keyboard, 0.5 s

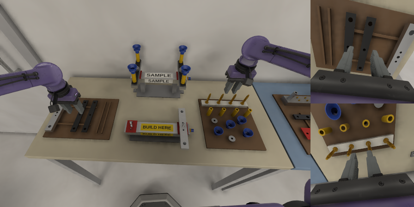R 346 494 457, 0 100 0, -100 0 3, 24. L -357 535 373, 0 100 0, -100 0 4, 42. Base. Camera 1463, 0 79 61, 100 0 0

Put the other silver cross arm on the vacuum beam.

L> a81 f13 w13 e1
